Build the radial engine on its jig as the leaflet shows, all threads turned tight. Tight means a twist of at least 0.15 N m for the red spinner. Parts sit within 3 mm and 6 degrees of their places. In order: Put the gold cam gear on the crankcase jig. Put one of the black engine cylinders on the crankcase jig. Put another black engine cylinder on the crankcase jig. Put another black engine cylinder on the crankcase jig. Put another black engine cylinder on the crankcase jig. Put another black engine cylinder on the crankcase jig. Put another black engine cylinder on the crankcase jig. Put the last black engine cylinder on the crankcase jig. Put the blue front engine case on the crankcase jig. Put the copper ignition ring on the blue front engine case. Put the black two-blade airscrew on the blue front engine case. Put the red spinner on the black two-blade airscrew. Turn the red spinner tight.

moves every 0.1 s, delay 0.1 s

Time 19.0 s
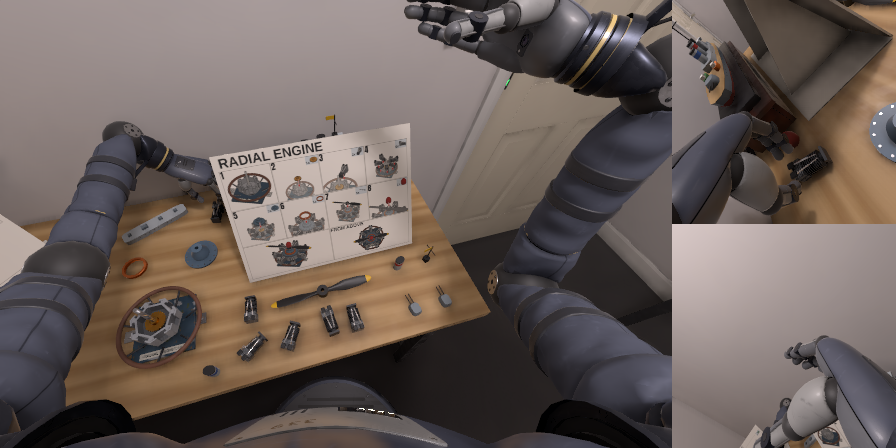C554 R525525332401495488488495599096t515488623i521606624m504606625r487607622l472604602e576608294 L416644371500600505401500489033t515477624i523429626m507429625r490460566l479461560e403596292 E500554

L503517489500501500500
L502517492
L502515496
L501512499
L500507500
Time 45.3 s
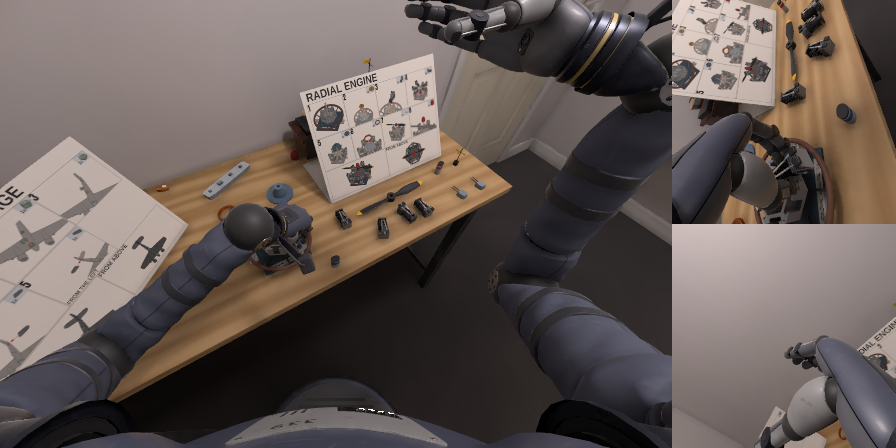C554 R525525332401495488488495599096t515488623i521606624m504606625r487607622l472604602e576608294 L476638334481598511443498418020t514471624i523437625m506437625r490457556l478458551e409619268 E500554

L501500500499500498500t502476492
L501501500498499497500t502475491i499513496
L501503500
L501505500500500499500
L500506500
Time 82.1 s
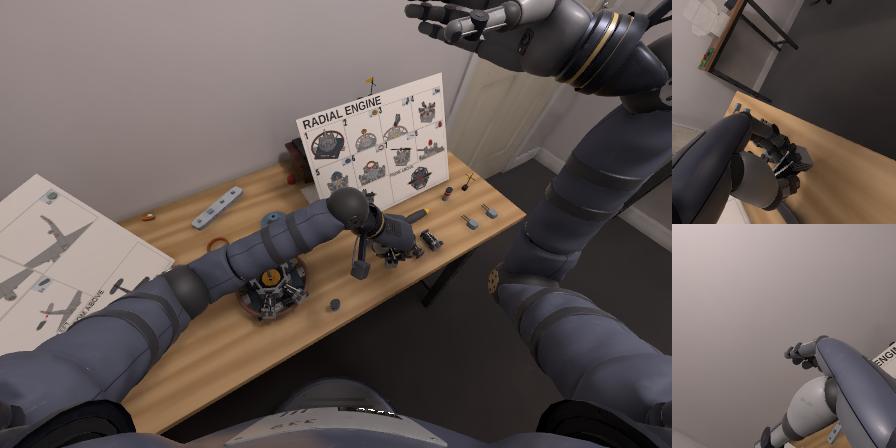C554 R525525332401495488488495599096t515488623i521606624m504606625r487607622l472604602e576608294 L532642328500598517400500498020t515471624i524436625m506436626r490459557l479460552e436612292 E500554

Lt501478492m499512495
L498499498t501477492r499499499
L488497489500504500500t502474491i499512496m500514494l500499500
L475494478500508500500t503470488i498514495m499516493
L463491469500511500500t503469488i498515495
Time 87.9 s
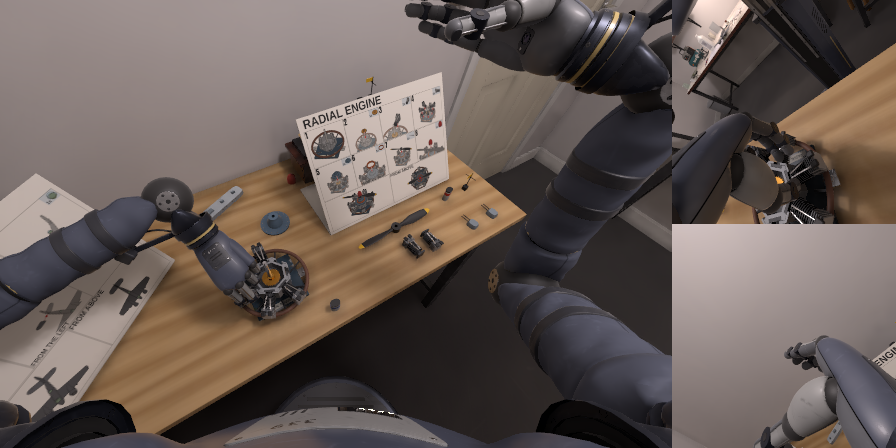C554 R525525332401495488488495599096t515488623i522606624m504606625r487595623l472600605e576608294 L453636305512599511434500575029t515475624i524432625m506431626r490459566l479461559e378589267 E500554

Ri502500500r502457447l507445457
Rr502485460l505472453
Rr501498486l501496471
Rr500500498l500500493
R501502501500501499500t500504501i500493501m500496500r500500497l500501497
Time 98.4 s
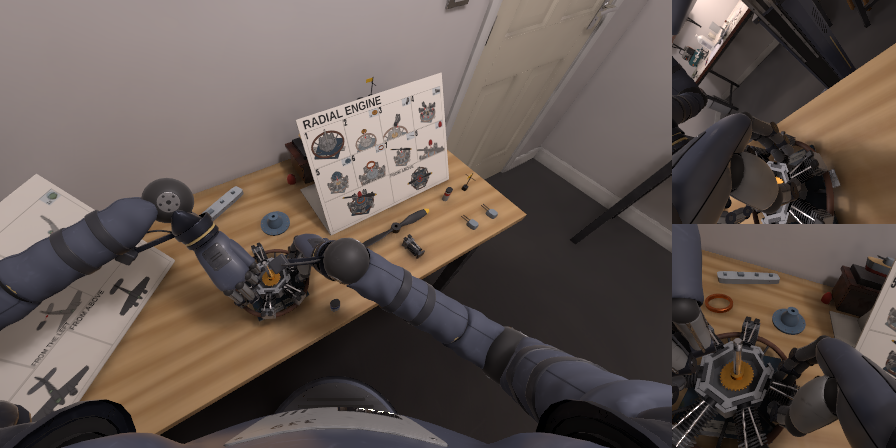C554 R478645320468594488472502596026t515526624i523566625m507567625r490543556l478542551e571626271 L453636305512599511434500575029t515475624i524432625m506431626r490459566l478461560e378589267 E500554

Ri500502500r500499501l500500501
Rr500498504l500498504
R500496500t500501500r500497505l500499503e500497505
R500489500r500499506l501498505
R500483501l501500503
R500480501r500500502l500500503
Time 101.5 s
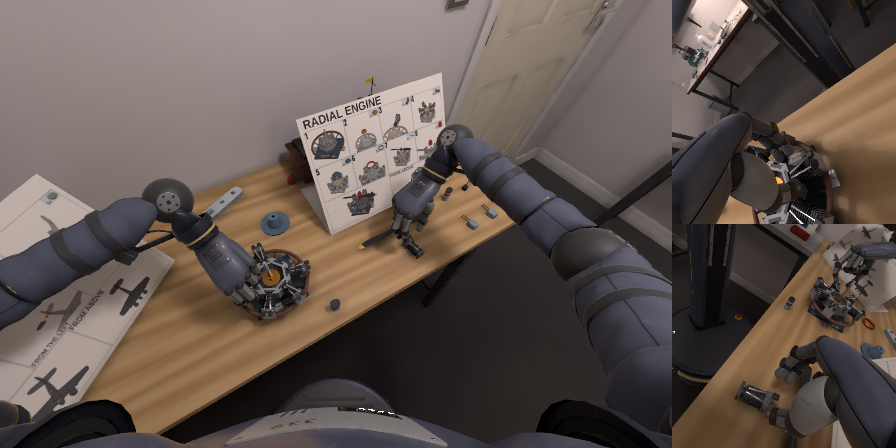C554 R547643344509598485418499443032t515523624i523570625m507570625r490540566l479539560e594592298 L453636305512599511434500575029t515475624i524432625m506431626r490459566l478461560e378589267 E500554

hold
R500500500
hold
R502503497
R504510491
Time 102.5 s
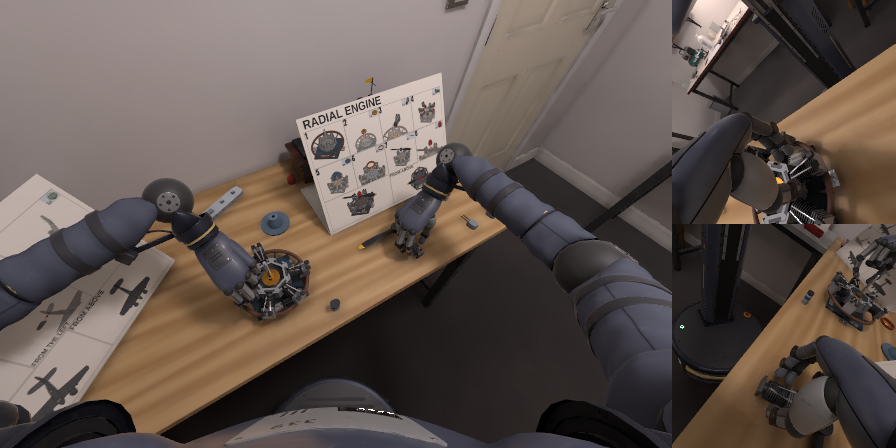C554 R550652340510598486419500442032t515523624i523570625m507570625r490540566l479539560e596596295 L453636305512599511434500575029t515475624i524432625m506431626r490459566l478461560e378589267 E500554

R500505500
R500501500
hold
Rt500505500i500495500m500495500
hold
Ri500495500m500495500
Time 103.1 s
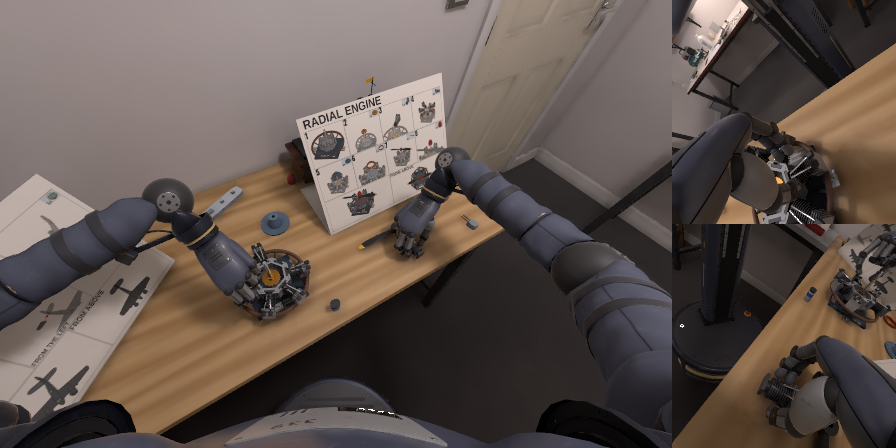C554 R550653340510598486419500442028t515525624i523568625m507568625r490540566l479539560e595596295 L453636305512599511434500575029t515475624i524432625m506431626r490459566l478461560e378589267 E500554

Rt500504500i500495500m500495500
Rt500507499i500496499m500496499
Rt502523492i499490496m499490495r500500498l500501498
Rt504536484i498483494m499484492r500500497l501500497
Rt505538482i497482493m499483491l501501497
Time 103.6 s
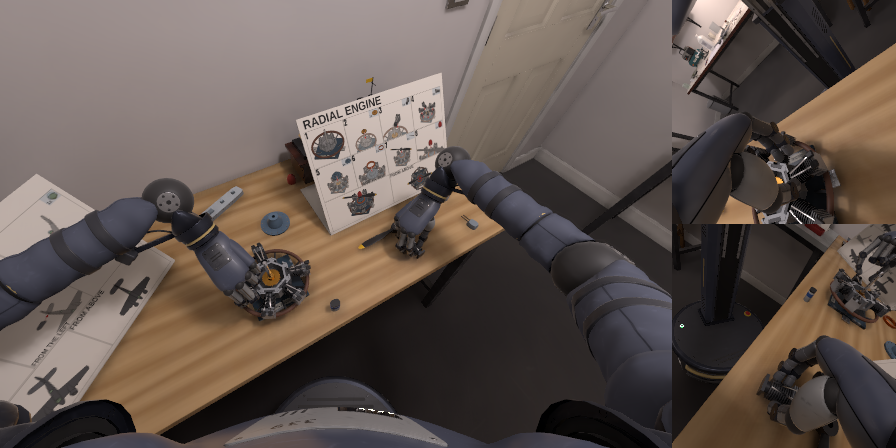C554 R550653340510598486419500442020t515529624i524564625m506564625r490540564l479539558e595596294 L453636305512599511434500575029t515475624i524432625m506431626r490459566l478461560e378589267 E500554

R500498500t505538482i497479493m499481491r500500497l501501497
R500495500i497479492m498480491r500500497
R500489500m498481491l500500498
R500483500t504534484i496481493m499482492r500500497l500500498
R500479500t504531487i496484494m500484493l500500498
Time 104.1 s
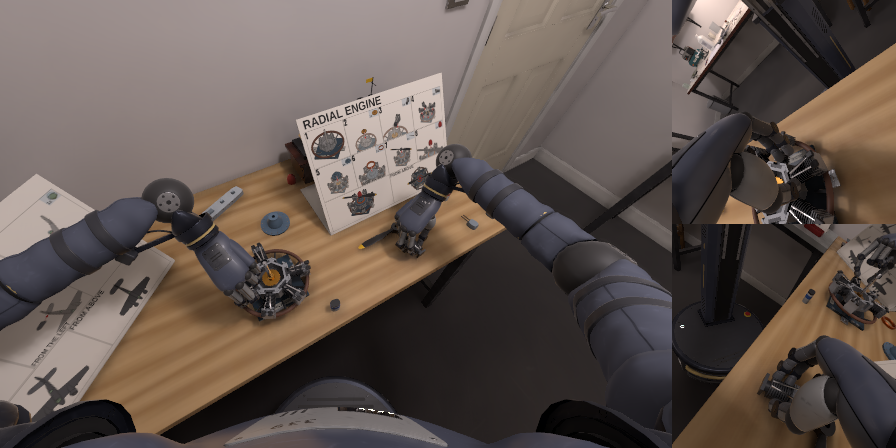C554 R550650340510598486419500442019t515530624i525564625m506564625r490540561l479540555e597595295 L453636305512599511434500575029t515475624i524432625m506431626r490459566l478461560e378589267 E500554

R500478500t503528489i497485495m499486494r500501497l500501498
R500483500t503526490i498486495m499487494l500501498
Rt503525491m499488495r500501498
Rt502524491i499487496l500501499
R500500500r499501499l500501499
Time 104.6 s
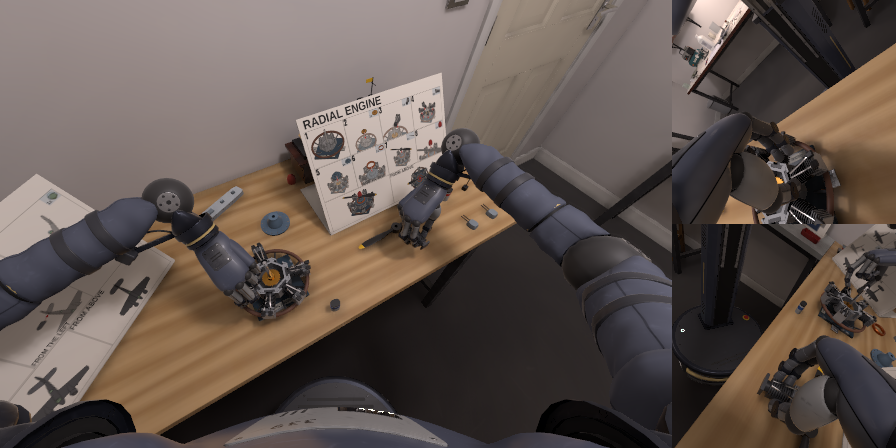C554 R550642340510598486419500442020t515529624i523564625m506564625r490541557l478541552e598593295 L453636305512599511434500575029t515475624i524432625m506431626r490459566l478461560e378589267 E500554

hold
R492498499500503500500t503527490i498486495m500487494r499501499
R478495497500508500500t503528489i498485495m500486494r500501499
R464491495499512500500e495503501
R453488494499516500500
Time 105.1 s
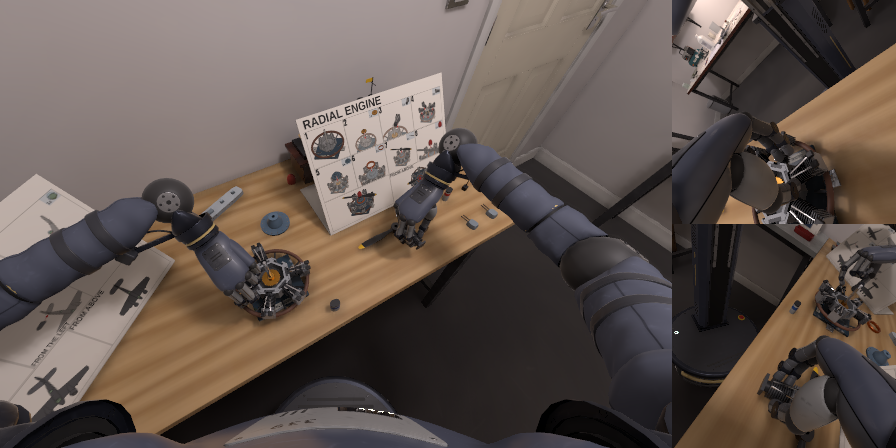C554 R543640339509598485414500449020t515529624i524564625m507564625r490542556l478542551e597594295 L453636305512599511434500575029t515475624i524432625m506431626r490459566l478461560e377589267 E500554

R447487494499518499500
R446488493499519499500
R445489493499519500500
R445491492499520500500
R445493492499520500500
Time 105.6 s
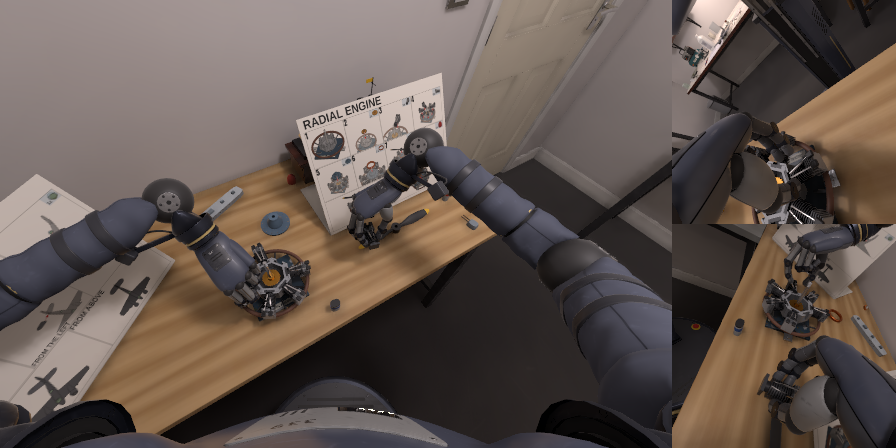C554 R514634335504598480402501481020t515529624i524564625m507564625r490543556l478542551e588599297 L453636305512599511434500575029t515475624i524432625m506431626r490459566l478461560e378589267 E500554

R444495492499520500500
R444497493499520500500
R445499493499519500500
R447502493499518500500
R451505493500518500500
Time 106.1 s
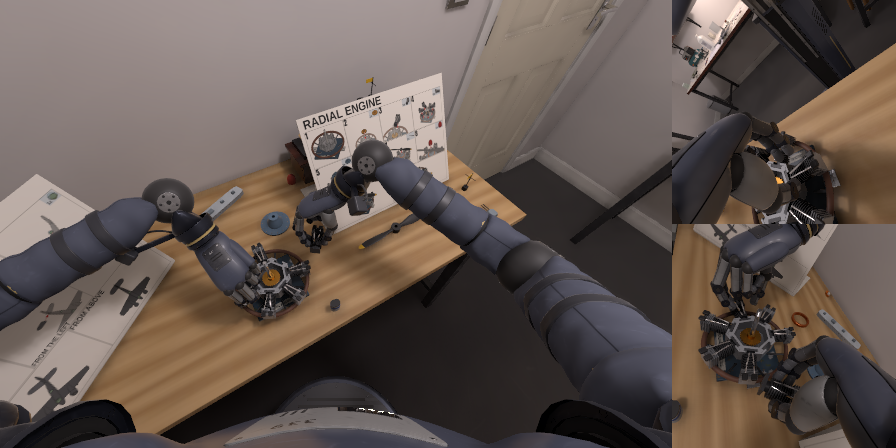C554 R483632331497597477402501518020t515529624i524564625m507564625r490543556l478542551e572603299 L453636305512599511434500575029t515475624i524432625m506431626r490459566l478461560e378589267 E500554

R462509495500514500500
R479514497500508500500e487505498
R492514499
hold
hold
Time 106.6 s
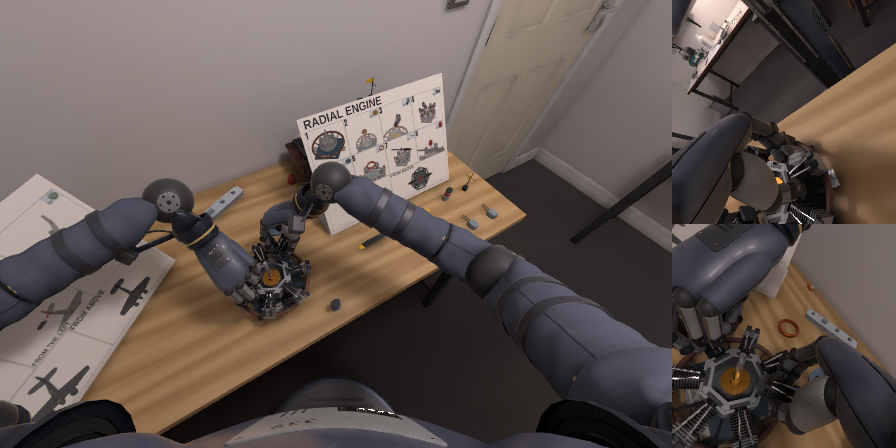C554 R469638329494597477406502534020t515529624i524564625m507564625r490543556l478542551e565606298 L453636305512599511434500575029t515475624i524432625m506431626r490459566l478461560e378589267 E500554

R501500500t504527490m499487495
hold
R500501499501501500500
R500501499504502499500
R501502499504502498500
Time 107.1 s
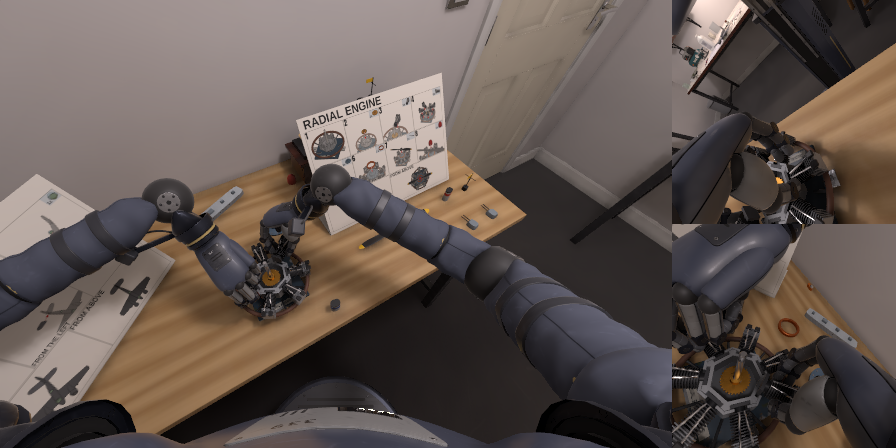C554 R469638329494598480407501536020t516529624i524564625m507564625r490543556l478542551e566606298 L453636305512599511434500575029t515475624i524432625m506431626r490459566l478461560e378589267 E500554

R501504499
R500507499
R500507500
R500505500
hold
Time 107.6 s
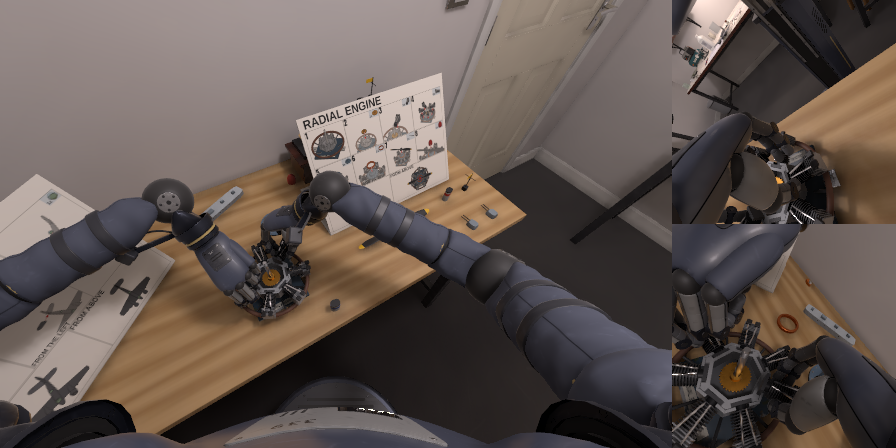C554 R469641329495598482407502537020t516529624i524564625m507564625r490543556l478542551e566607297 L453636305512599511434500575029t515475624i524432625m506431626r490459566l478461560e378589267 E500554

hold
hold
R500505500
R500510499
R500509499
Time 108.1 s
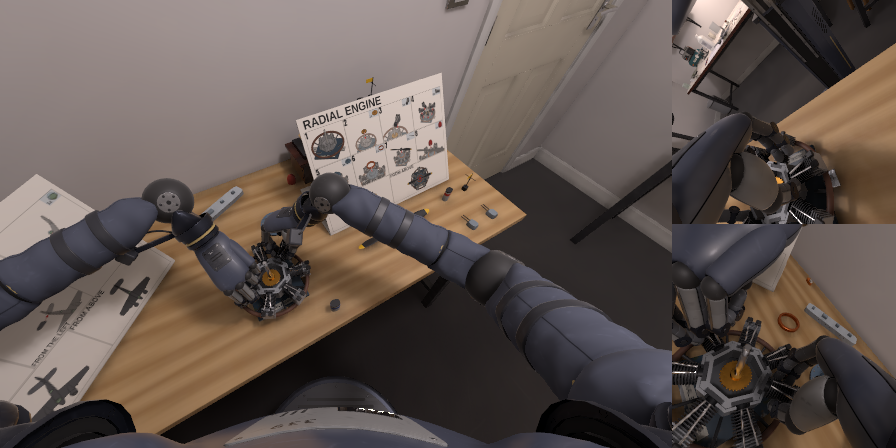C554 R469643329495598482407501537020t516529624i524564625m507564625r490543556l478542551e566608296 L453636305512599511434500575029t515475624i524432625m506431626r490459566l478461560e378589267 E500554

R500507499t503520494i498489497m499491497
Rt501507498i499496499m500497499
Rt500499500i500501500m500501500
Rt500498500i500502500m500502500
Rt500497500i500503500m500503500
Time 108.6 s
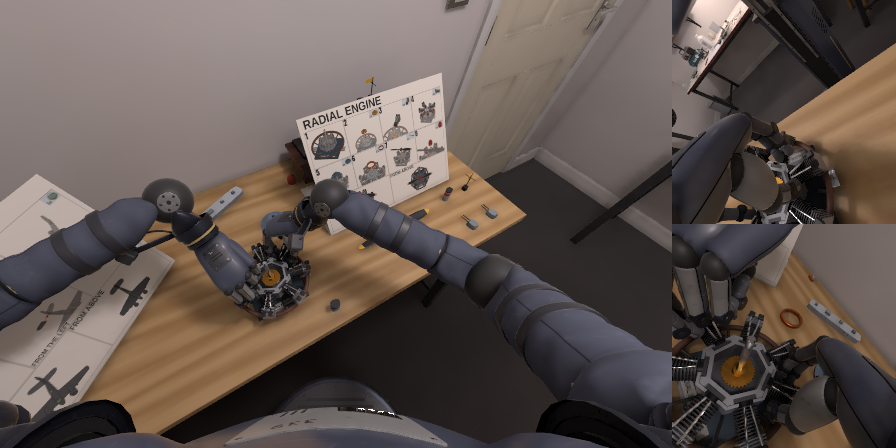C554 R469645329495598482407502537024t515527624i524566625m507566626r490543556l478542551e566609296 L453636305512599511434500575029t515475624i524432625m506431626r490459566l478461560e378589267 E500554

Rt500497500i500503500m500503500
Ri500503500
hold
R500499501i501502500
R500493500
R500485500i500499500r500500501l500500501
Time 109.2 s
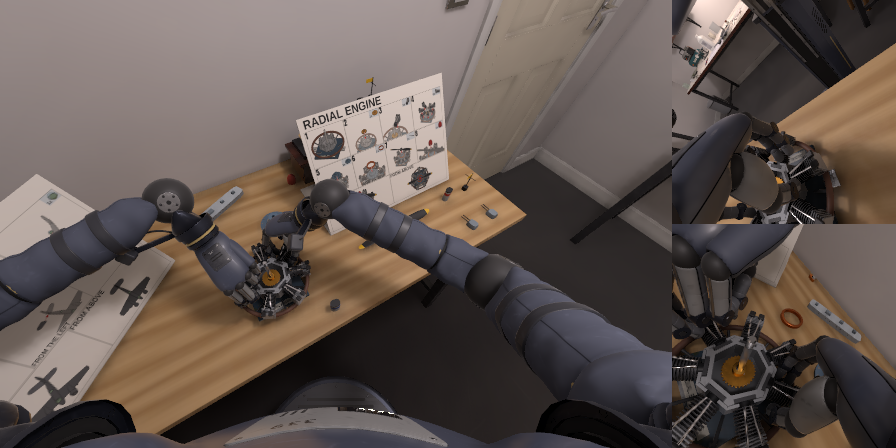C554 R469644329495598482407502536030t515524624i525570625m507568626r490543556l478542551e566608296 L453636305512599511434500575029t515475624i524432625m506431626r490459566l478461560e378589267 E500554

R501481500i499499500r500500503l501498503
R500480500
R500487500t500501500r500499503l501497503
Rr500497504l501498503
Rr500498504l501498503
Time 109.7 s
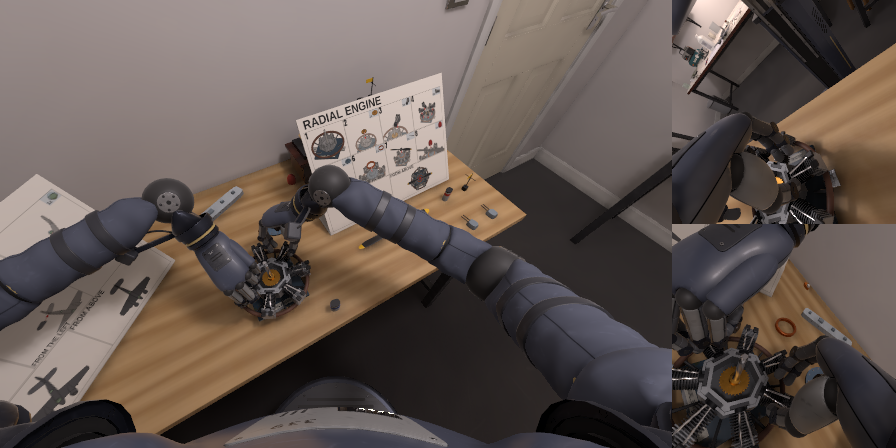C554 R469636329495598482407502537029t515525624i524569625m507568626r490541560l479539555e566606298 L453636305512599511434500575029t515475624i524432625m506431626r490459566l478461560e378589267 E500554

Rr500499504l500501504
Rr500500502l500501503 Li500499500
Rr500500502 Lt500504501i499494501m500504497
Rr500500502l500500501 Lt500515503i497482503m499517486
Rl500500501 Lt500528501i496471501m499525466
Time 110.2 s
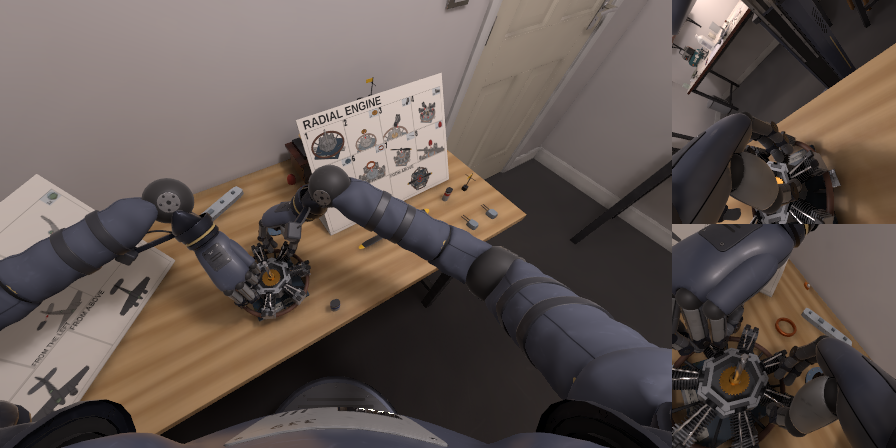C554 R469636329495598482407502537029t515525624i524569625m507568626r490540565l479539559e566606298 L453636305512599511434500575034t515480625i523424627m506437621r490459566l478461560e378589267 E500554

Lt500531498i495470497m500519461
Rr500500501 Lt501523496i494481495m501508465
Lm501502483
hold
Lt500502500m500500497
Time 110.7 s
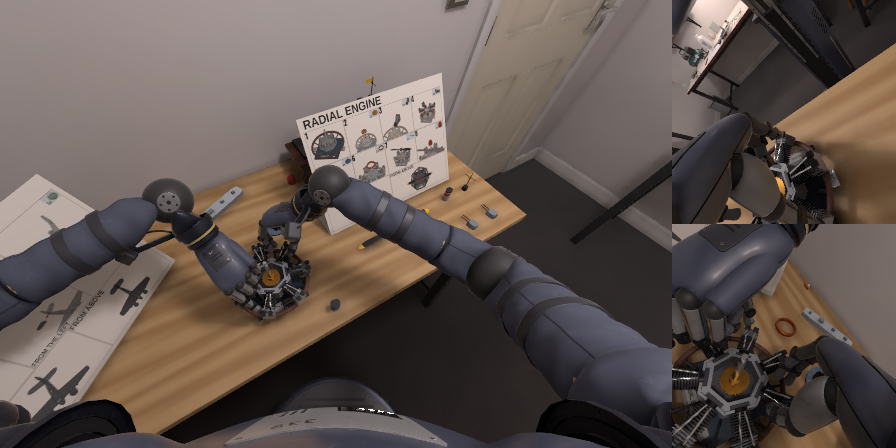C554 R469636329495598482407502537029t515525624i524569625m507568626r490540566l479539560e566606298 L453636305512599511434500575069t515511623i516399625m506457577r490459566l478461560e378589267 E500554

hold
R501497500 L500497500t499490501i499503500
R504486501500502500500 L500484500t500483501i500511500
R510474504499505501500 L500468501t500485501i500510500
R526472510498511503500 L501454504499498501500t500488500i500506499
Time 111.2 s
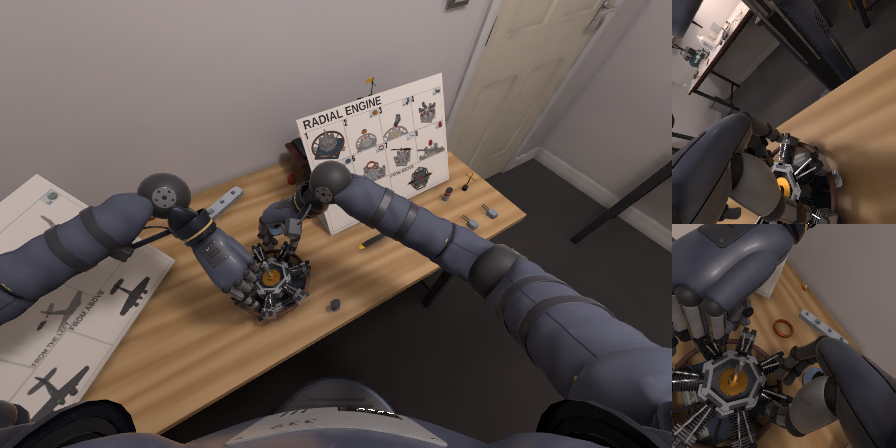C554 R471630329493598482408501540029t515525624i524569625m507568626r490540566l479539560e568604299 L453629305512599511434500575050t515498624i515409626m506456575r490459566l478461560e377587268 E500554

R542475515497518504500 L502447510497495501500t500487500i500508499
R552478518496522504500 L503452525493487502500t500488500i500511500
R553481519495523505500 L504462539489479503500t500490500i500511500
R553483519495523505500 L504475548487474503500t500497500i500505500
R553484518496523505500 L503487551487473504500t500498500i500505500
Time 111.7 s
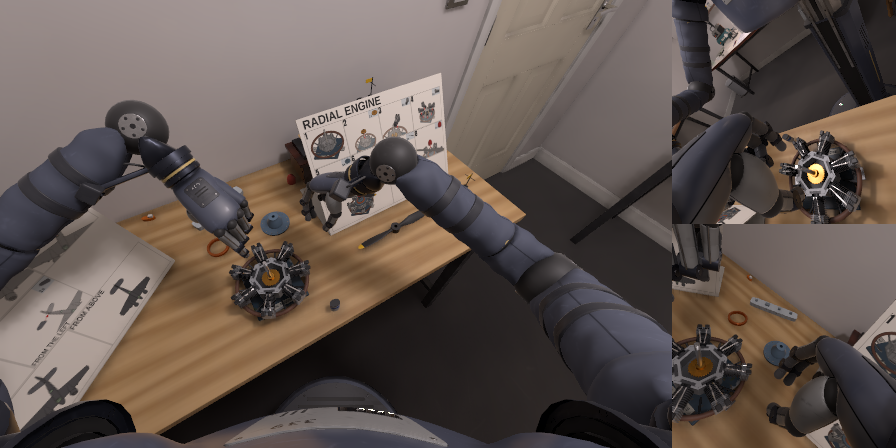C554 R497618339477595481431498573029t515525624i524569625m507568626r490540566l479539560e589604292 L454607320507600499415506553030t515483624i515421626m506456575r490459566l478461560e382582281 E500554

R554485514496524505500 L502494551487472504500t500502500i500501500
R556487511497525505500 L502498551488472504500t501491499i501511499m500500498r500500499l501500499e517494523
R557489507497525506500 L502502551488472504500t500498500i500501500m500500499r500501500l501500500e518493522
R557491503497525506500 L502507551488472504500t501490498i501511498m500500499r500500499l500500499e521495522
R558494498498525506500 L502515551488472504500t499503500i499496500m500500501r500500501l500500501e523497521
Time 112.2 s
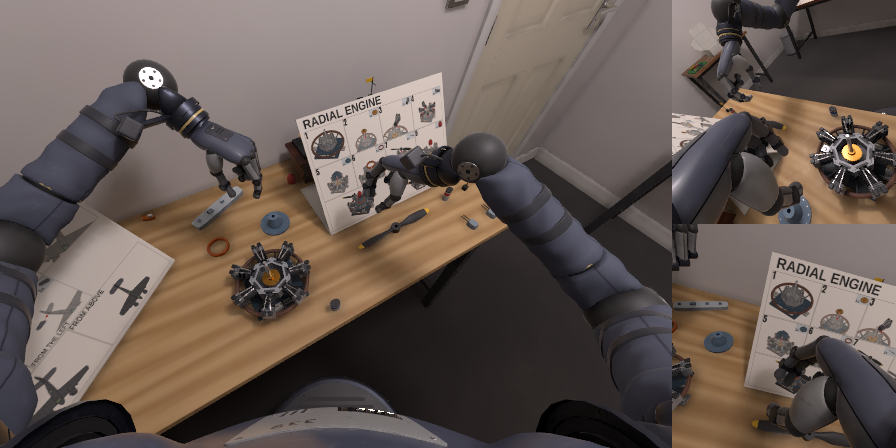C554 R530611345457590492477498597029t515525624i524569625m507568626r490540566l479539560e609601277 L455606350507596474400506495019t516477623i516430625m506457573r490460565l479461559e393579294 E500554

R558497493499526506500 L502523548489473504500
R557499489500526506500 L501534538491478503500i499494501
R555501485500525506500 L500543527494485502500
R551503483500522506500 L499546514498492502500
R546504484501520506500e526468451 L499544505
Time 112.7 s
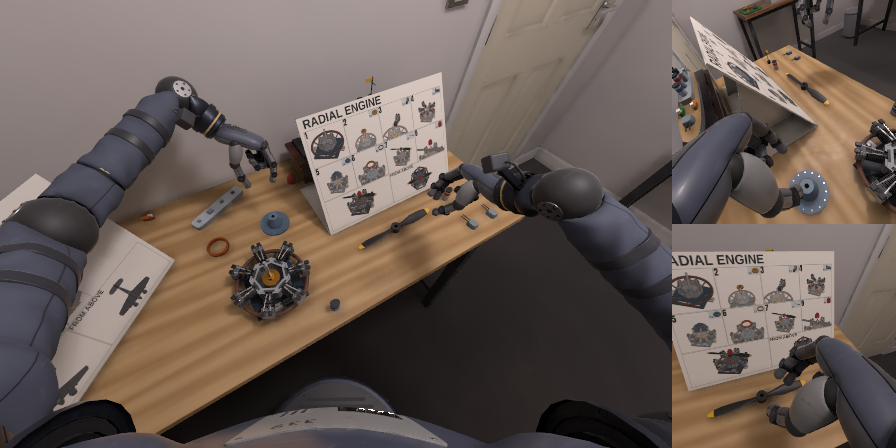C554 R558611339448585513520498598029t515525624i524569625m507568626r490540566l479539560e628593249 L456623365513592464406500466026t515482624i515425625m506457574r490459566l479461560e405582302 E500554

R542505484501520505500 L499540500501499501500
R540504484501519505500e504493456 L500533499
R539505485500518505500e488521456 L499527500
R534508487500515504500e482527463 L499515500
R527510490500512502500e485519472 L500505500
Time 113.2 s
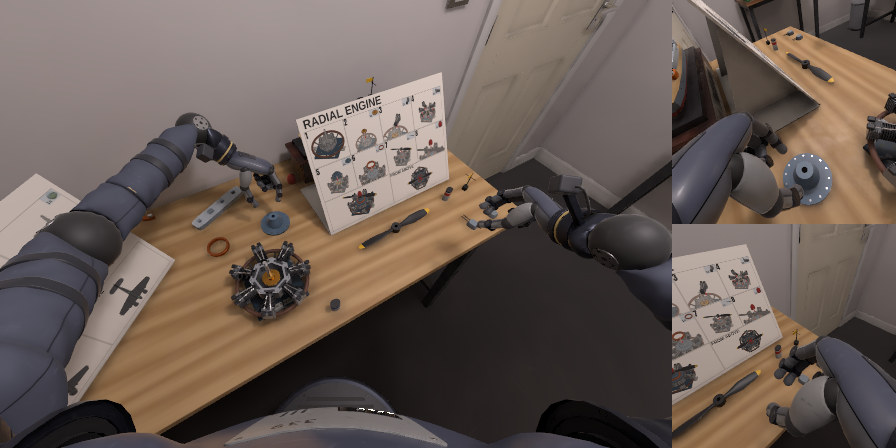C554 R579613332448579532552499586029t515525624i524569625m507568626r490540566l479539560e629592225 L455639365513593464406500466026t515482624i515425625m506457574r490459566l479461560e409588301 E500554

R515507494500507501500
hold
hold
hold
hold
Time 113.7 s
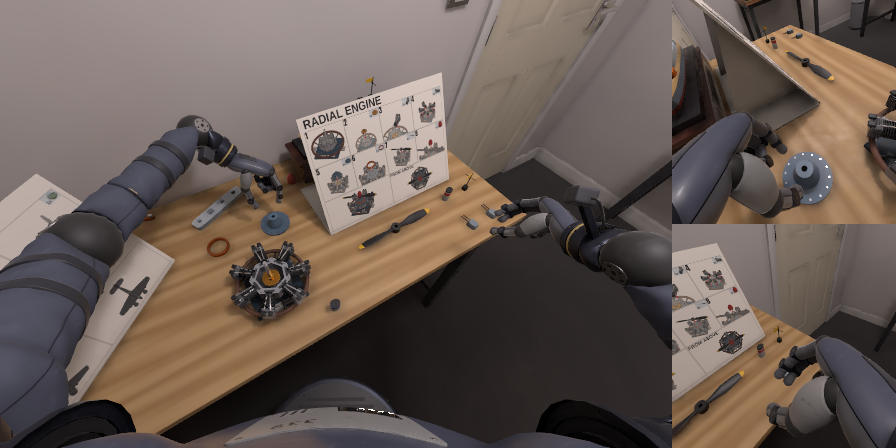C554 R583615331449579535557500582029t515525624i524569625m507568626r490540566l479539560e626595221 L455639365512593465406499466026t515482624i515425625m506457574r490459566l479461560e409588301 E500554

L503506494
L506513490
L506516490500500499500
L504516493
L502514496
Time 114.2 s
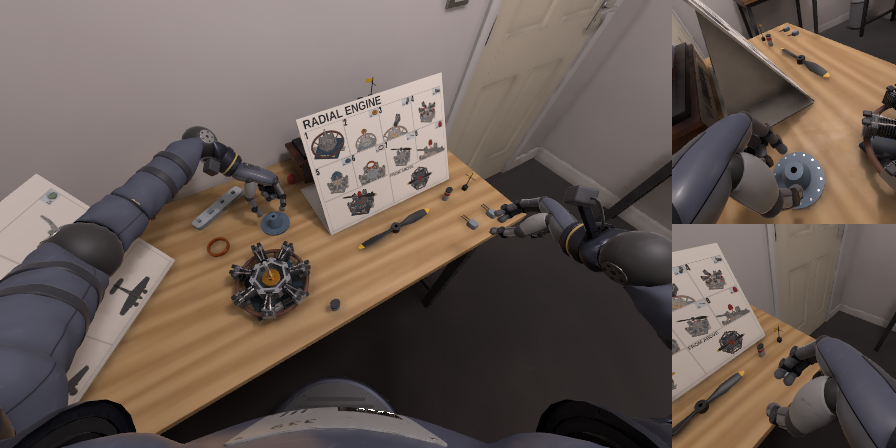C554 R583615331449579535557500582029t515525624i524569625m507568626r490540566l479539560e626595221 L458646361513593465406500466026t515482624i515425625m506457574r490459566l479461560e408592298 E500554

L501511499
L501507500
hold
R500500500
Lt500496501i500504500
Lt500495501i500505500
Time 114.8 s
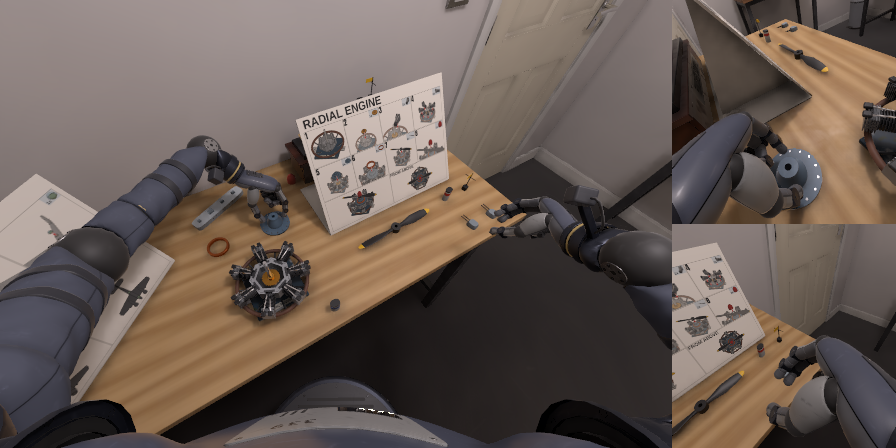C554 R583615331449579535557500582029t515525624i524569625m507568626r490540566l479539560e626595221 L458649361513593465406500466026t515482624i515425626m506457574r490459566l479461560e409593298 E500554

Lt500495500i500505500
Lt500494500i500506500
Lt500495500i500505500
Lt500496500i500506500
Lt500495500i500506500
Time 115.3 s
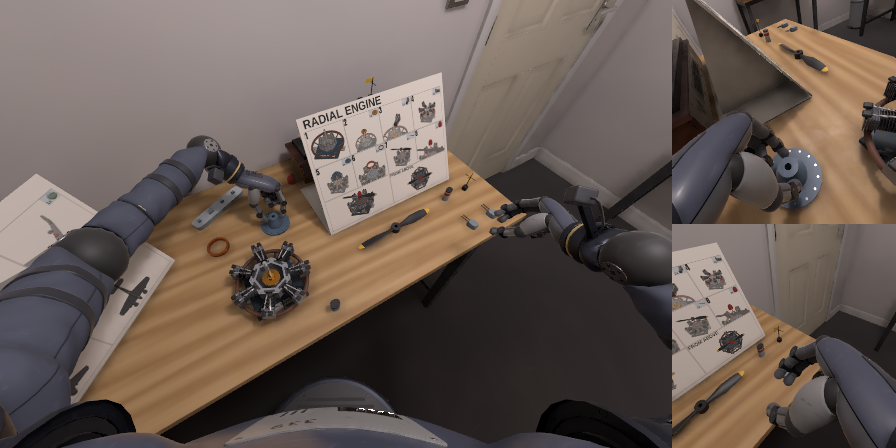C554 R583615331449579535557500582029t515525624i524569625m507568626r490540566l479539560e626595221 L458649361513593465406500466014t515473625i515433626m506457574r490459566l479461560e409593298 E500554

Lt500495500i500506500
Lt500496499i500504499l500500499
Lt501490497i501510497m500500498r500500498l500500498
Lt502484494i503516494m500500497r500500497l501500497
Lt502482494i503517494
Lt502481494i503518494m500500497r500500497l501499497
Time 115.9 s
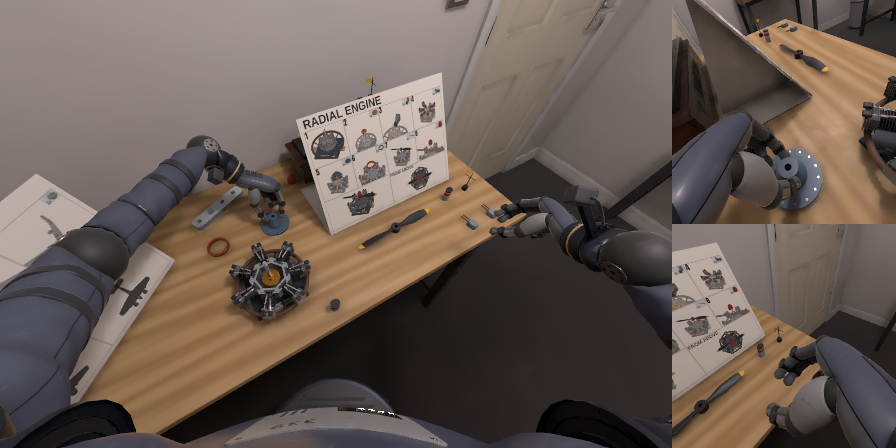C554 R583615331449579535557500582029t515525624i524569625m507568626r490540566l479539560e626595221 L458649361513593465406500466011t515472624i516436625m506456572r490459564l479461558e409593298 E500554

L500496500t501484496i501515496m500500497r500500497
L500492500t501490498i501510498m500500497l500500498
L500485500t501492498i501508498m500500497r500500497l500500498
L500480500m500500497l500500498e492491501
L500478500m500500497r500499497l500499498
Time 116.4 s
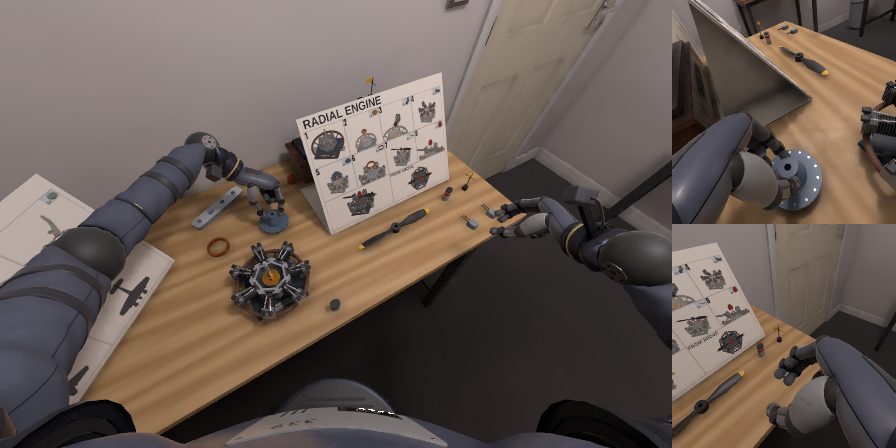C554 R583615331449579535557500582029t515525624i524569625m507568626r490540566l479539560e626595221 L458644361513593465406500466011t515472624i515436626m506456568r490460560l479460554e407591298 E500554

L500480500m500500497l500499498
L500488500
hold
Lm500499499r500499499
hold
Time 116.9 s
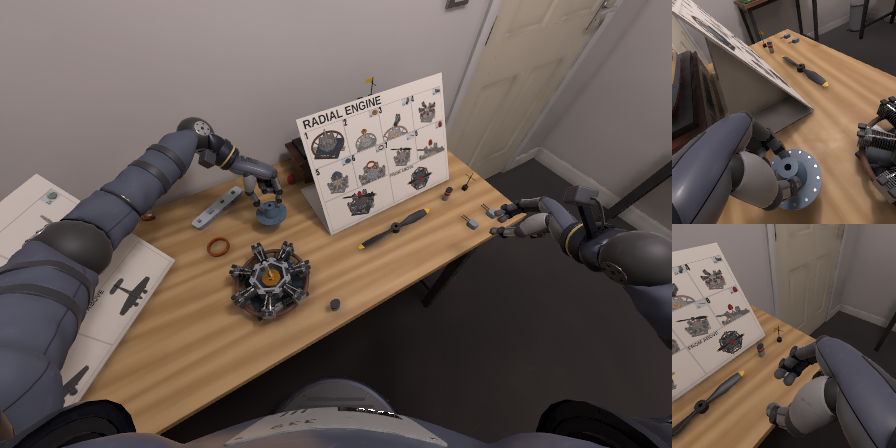C554 R583615331449579535557500582029t515525624i524569625m507568626r490540566l479539560e626595221 L458638361513593465406500465012t515472624i515436626m506456564r490458557l478459552e405589298 E500554

L500497499
L501485498
L501470494
L502461481
L504458467
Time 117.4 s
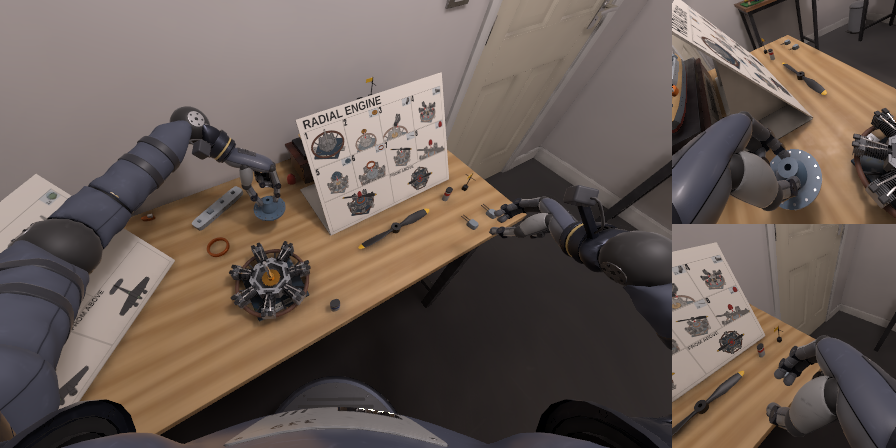C554 R583615331449579535557500582029t515525624i524569625m507568626r490540566l479539560e626595221 L459624355513593465406500465012t515472624i515436626m506455564r490458557l478459552e399586295 E500554

L505461457t501490498i501510497r500499499e468491478
L506465452t501488498i502511497m500500499l500499499e469490477
L507476448t501487497i502513496e471493473
L507487445499500499500t501484496i502514496
L507499446t501483495i502516495
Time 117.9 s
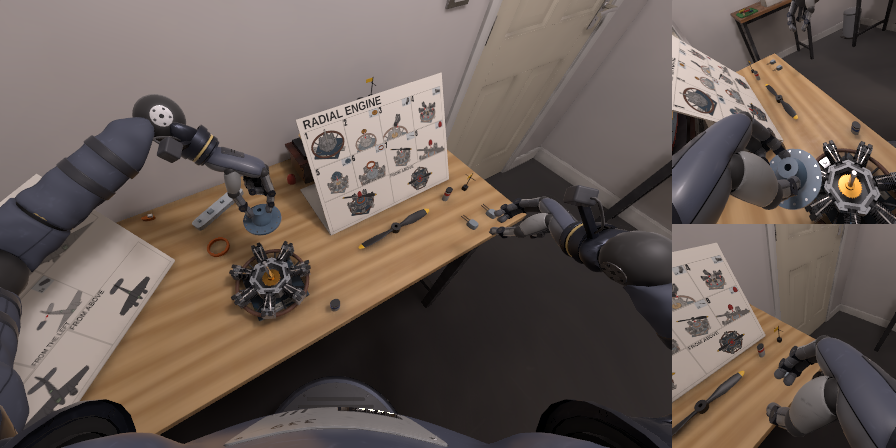C554 R583615331449579535557500582029t515525624i524569625m507568626r490540566l479539560e626595221 L462611331513593466406500465011t515472625i516436626m507455563r490457556l478458551e383583282 E500554

L506509451t501481494i502518494
L504516467t502482495
L502518484
L501512495500501499500t502485496i502515495
L500504499t502490497i502510497
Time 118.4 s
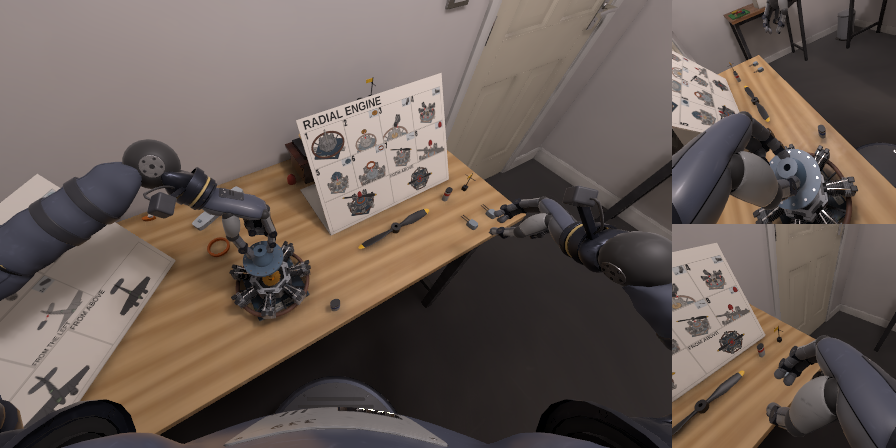C554 R583615331449579535557500582029t515525624i524569625m507568626r490540566l479539560e626595221 L464618316513593465406501466011t515471624i515436625m507455563r490457556l478458551e378584272 E500554

Lt501492498i501508498
hold
hold
L500500499
L500501499
L500503499
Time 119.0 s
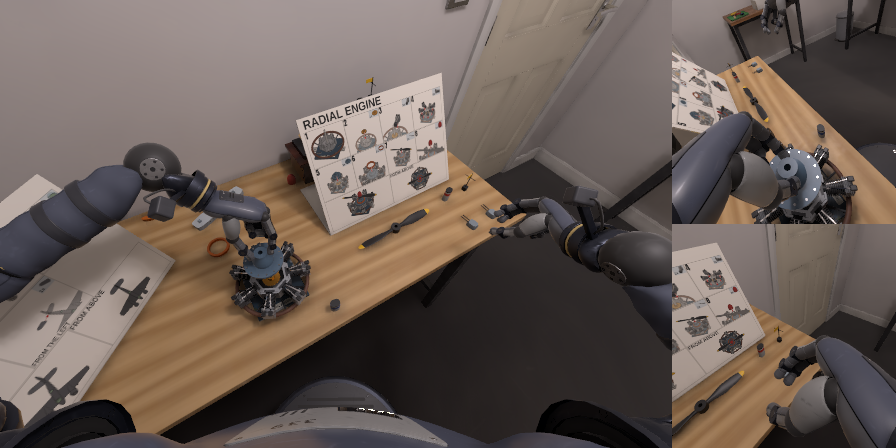C554 R583615331449579535557500582029t515525624i524569625m507568626r490540566l479539560e626595221 L464618315514593465406501466012t515472624i515436626m507455563r490457556l478458551e378584272 E500554

L500505499
L500506500
L500506500
hold
hold
